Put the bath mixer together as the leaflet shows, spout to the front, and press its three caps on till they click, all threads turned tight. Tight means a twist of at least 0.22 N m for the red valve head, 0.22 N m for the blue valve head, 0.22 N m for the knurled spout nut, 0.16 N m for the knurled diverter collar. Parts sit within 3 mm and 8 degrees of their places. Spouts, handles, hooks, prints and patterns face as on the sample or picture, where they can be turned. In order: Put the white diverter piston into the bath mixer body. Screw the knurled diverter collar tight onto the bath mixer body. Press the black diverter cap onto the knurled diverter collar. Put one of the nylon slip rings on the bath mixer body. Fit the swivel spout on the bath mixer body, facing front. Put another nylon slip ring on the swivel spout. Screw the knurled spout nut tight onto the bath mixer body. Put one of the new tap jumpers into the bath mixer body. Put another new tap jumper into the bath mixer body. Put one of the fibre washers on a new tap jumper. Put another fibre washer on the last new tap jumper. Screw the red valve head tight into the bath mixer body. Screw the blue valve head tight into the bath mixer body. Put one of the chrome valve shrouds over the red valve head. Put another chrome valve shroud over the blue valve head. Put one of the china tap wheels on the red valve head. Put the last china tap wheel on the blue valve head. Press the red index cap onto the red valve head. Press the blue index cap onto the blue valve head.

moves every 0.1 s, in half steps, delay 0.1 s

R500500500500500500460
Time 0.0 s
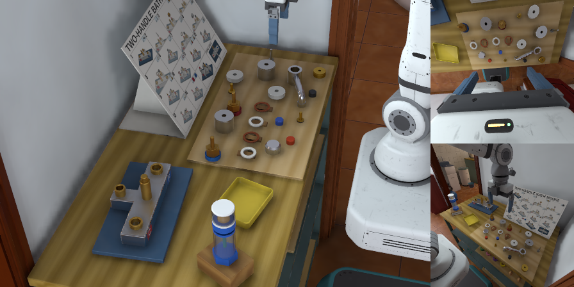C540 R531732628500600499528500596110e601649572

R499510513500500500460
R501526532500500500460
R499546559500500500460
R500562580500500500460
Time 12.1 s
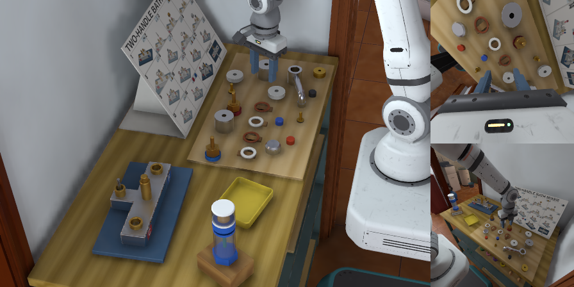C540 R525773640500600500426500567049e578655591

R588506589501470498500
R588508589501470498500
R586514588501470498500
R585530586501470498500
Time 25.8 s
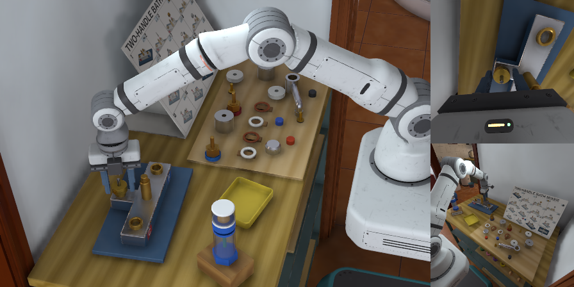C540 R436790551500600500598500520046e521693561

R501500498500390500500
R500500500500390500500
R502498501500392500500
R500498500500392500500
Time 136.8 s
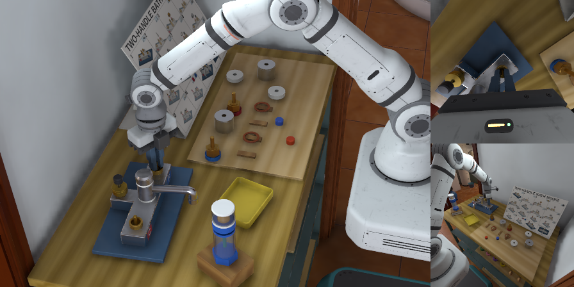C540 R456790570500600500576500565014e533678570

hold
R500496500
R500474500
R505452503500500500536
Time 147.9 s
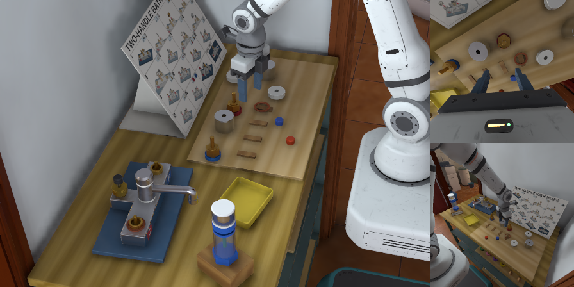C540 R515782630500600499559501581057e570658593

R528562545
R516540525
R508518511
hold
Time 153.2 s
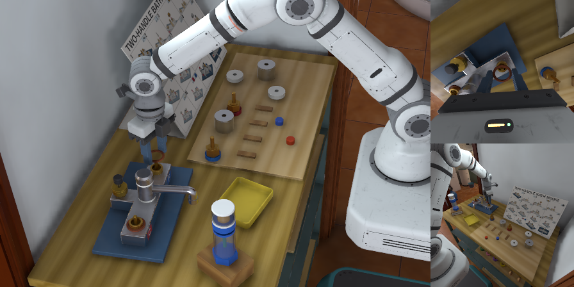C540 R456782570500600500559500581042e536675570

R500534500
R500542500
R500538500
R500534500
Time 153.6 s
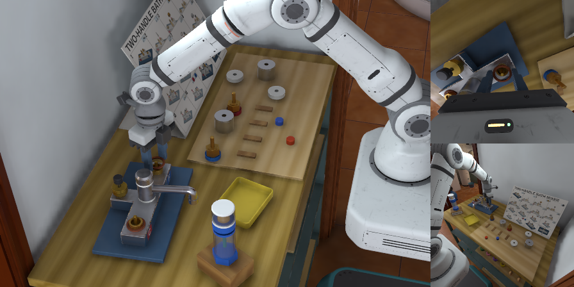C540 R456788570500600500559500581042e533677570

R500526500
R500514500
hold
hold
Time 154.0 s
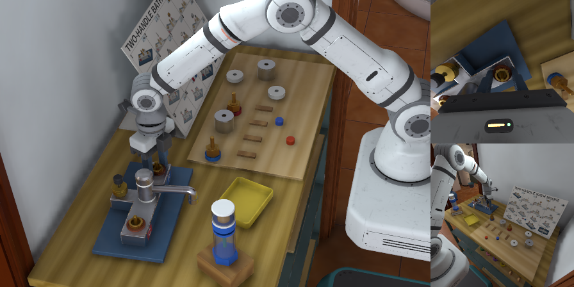C540 R456793570500600500559500581042e531680570

R500500500500500500512
hold
hold
hold
R502494501
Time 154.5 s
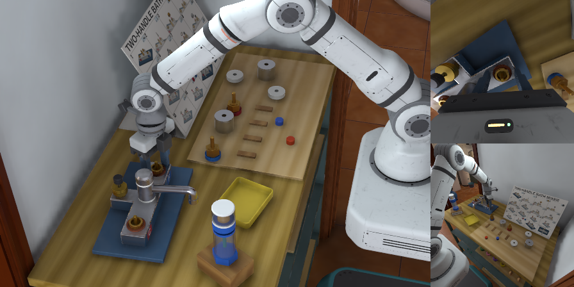C540 R455793570500600500559500581054e531680570

R502470501
R504444505500494500494
R520430529500468500500
R543436563500440500500
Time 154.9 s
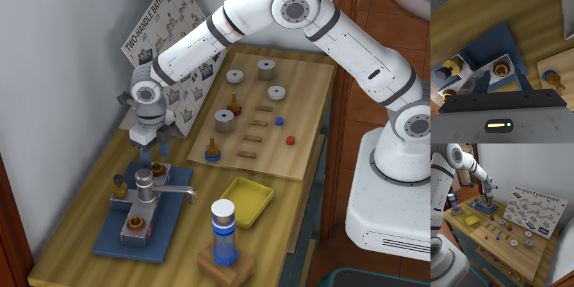C540 R456785571500600500556500583054e534677570

R563462589500420500500
R572486601500414500500
R574502607501410498500
R573504608501410498500
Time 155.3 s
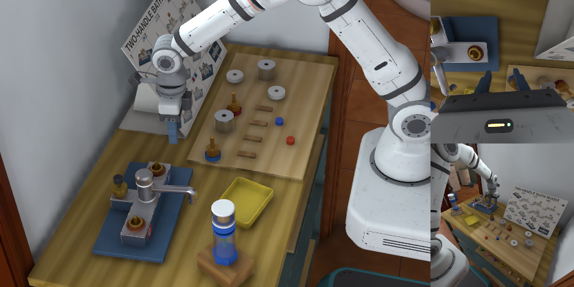C540 R469779589500600499503501600048e544669577

R575506608503410499500
R575506608502412501500
R575506608501410498500
R574504607501410498500
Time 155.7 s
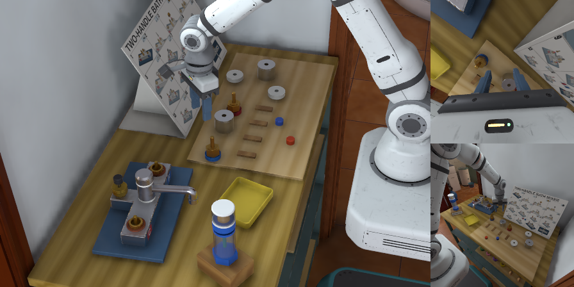C540 R484780612499600499444500583048e553664586

R572506606503412499500
R572504601503416499500
R558504585501430498500
R541502562501448498500
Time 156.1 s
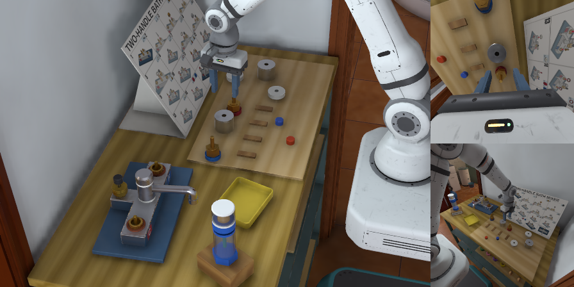C540 R499781633500600500407500536048e560663595

R521502532500472500500
R508500511502490501500
hold
hold
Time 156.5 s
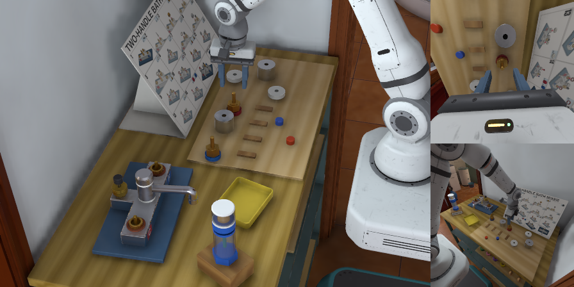C540 R503781639500600500402500519048e562663599

hold
hold
R501520498500498500500
R501544498
R500564500498498499500
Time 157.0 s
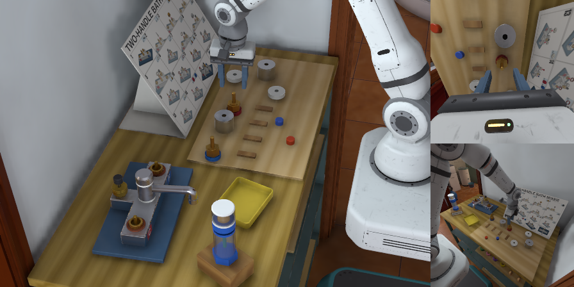C540 R503783639500600500402500518048e561663599

R498568499
R500560500
R501546498
R502524501
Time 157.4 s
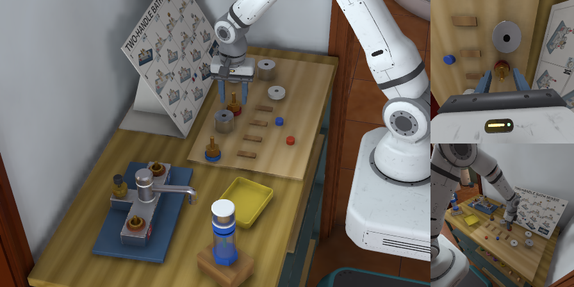C540 R503796639500600499402500517048e555668603

R500508500
hold
hold
hold
R500500500500500500472
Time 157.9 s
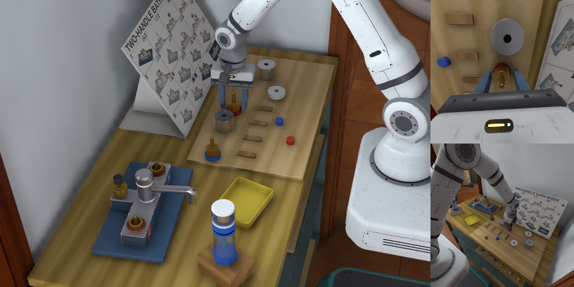C540 R503799639500600499402500517048e553670604

hold
hold
hold
hold
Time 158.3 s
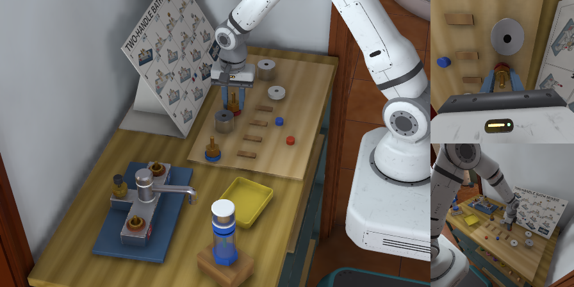C540 R503799639500600499402500517032e553670604

hold
R500494500500498500500
R501472498502494501500
R500446496502488501500
R494416483500476500500
R483402465500464500500
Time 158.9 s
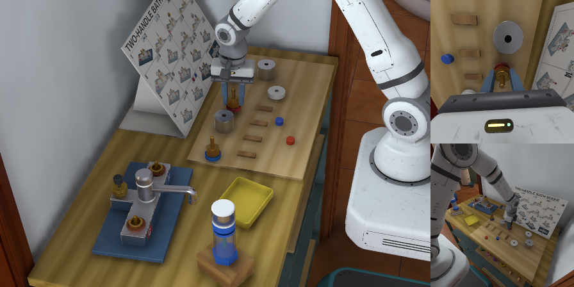C540 R503794638500600500401500513032e556667602

R468410439500458500500
R459432416500456500500
R449456401498458499500
R446472395498458499500
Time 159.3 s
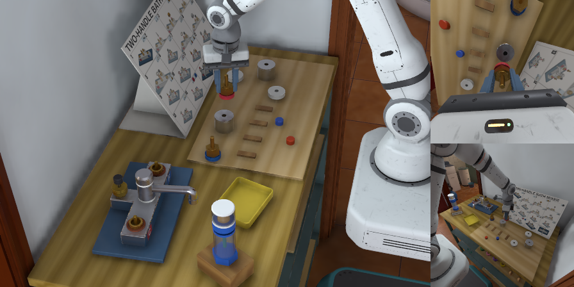C540 R497776627500600500401500485032e562661592

R445480392500458500500
R446482390500456500500
R446480390499456502500
R445482392497458501500
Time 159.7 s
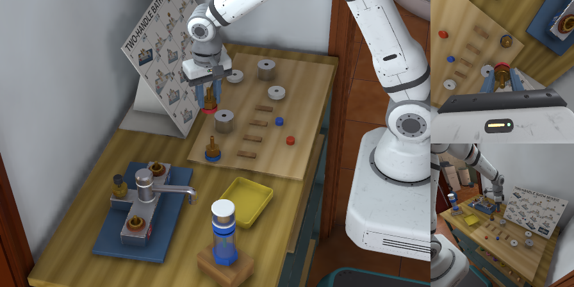C540 R486771605500600501410501456032e560660583

R445482392498458499500
R445482392500458500500
R446480390500458500500
R448480391499458502500
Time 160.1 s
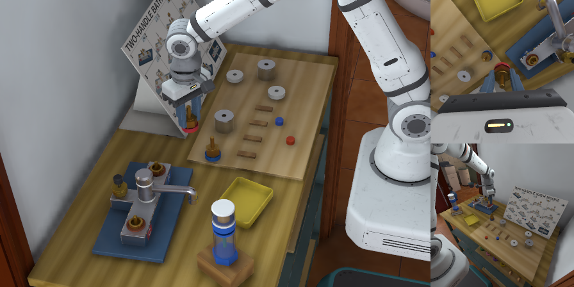C540 R475768583501600500428501431032e555662574

R445482392497458501500
R445480392497458501500
R445482392500458500500
R447484393500456500500
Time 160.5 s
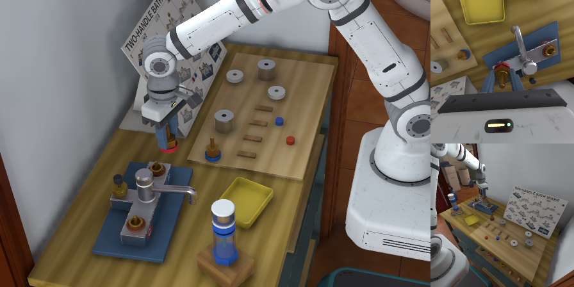C540 R464764560500600500452500412032e548666566

R447496393500456500500
R448514396499458502500
R454542406499460502500
R461564421500460500500
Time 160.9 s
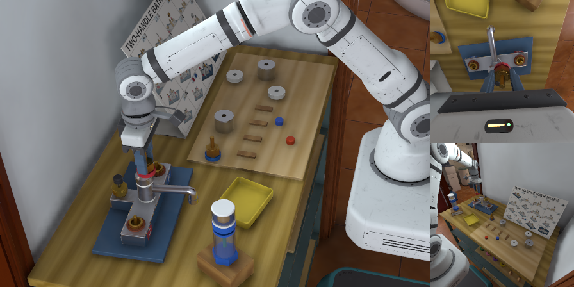C540 R453763538500600500481500402032e539674556

R473568449500468500500
R485558473499478502500
R496530491497488501500
R501510498
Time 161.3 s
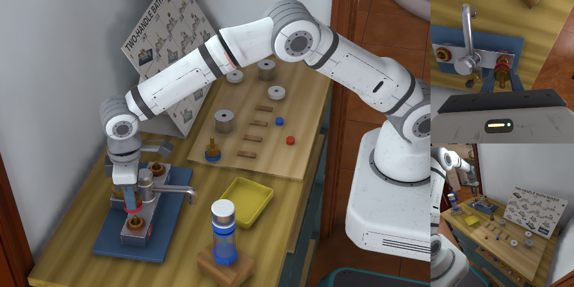C540 R447776526500600501504501400032e530684549

hold
hold
R502512501
R504526502
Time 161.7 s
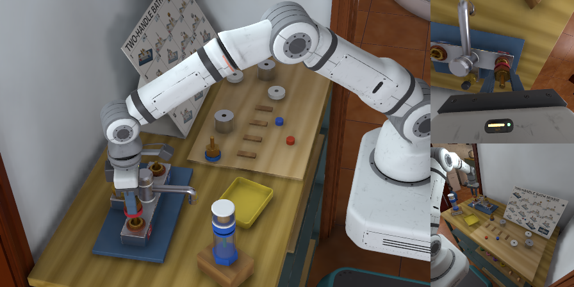C540 R447778526500600500506500400032e530684549

R502536501
R502534501
R500528500
R500520500
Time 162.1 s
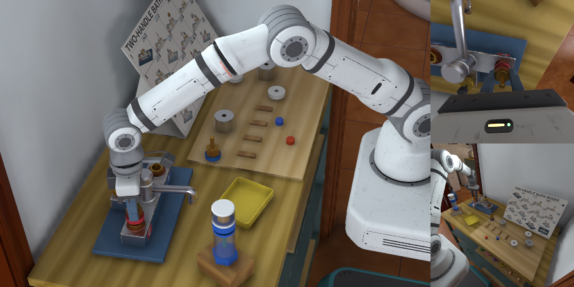C540 R447784526501600500506500400032e528686549

R500510500
R502504501
hold
hold
R502504501500542500500
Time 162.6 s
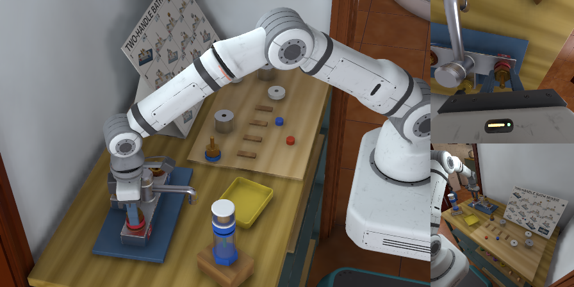C540 R447786526500600500506500400032e528687549

R502504501500586500500
R502504501500610500500
R502504501500612500500
R502502501500612500500
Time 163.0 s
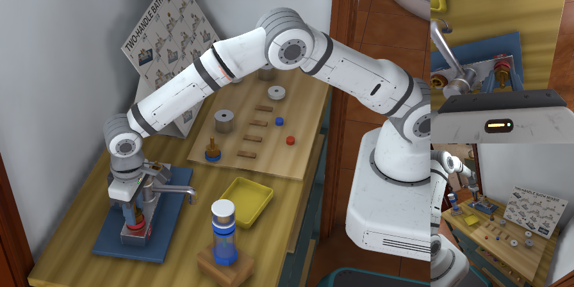C540 R447786526500600500459500409032e528687549

R502502501500610500500
R501502503500610500500
R501502503500612500500
R502502501500612500500
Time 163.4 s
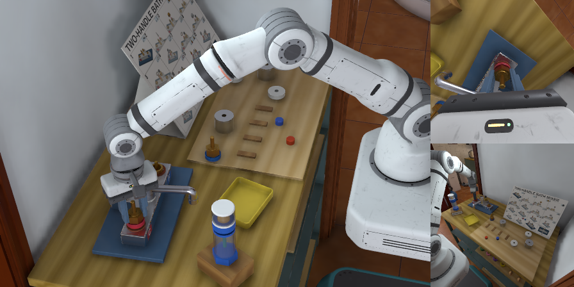C540 R447786526500600500407500464032e528687549

R502502501500612500500
R502502501500610500500
R502502501499610502500
R502502501499612502500
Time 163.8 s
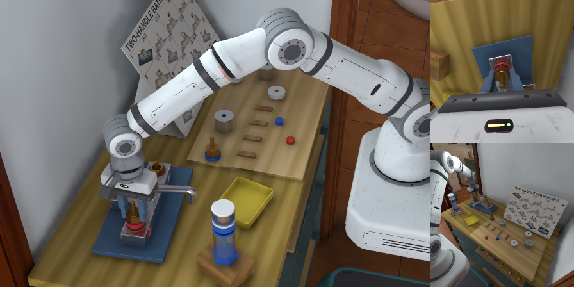C540 R447787526500600500408500540032e528687549

R502502501500612500500
R502502501500612500500
R502502501500610500500
R502502501500610500500
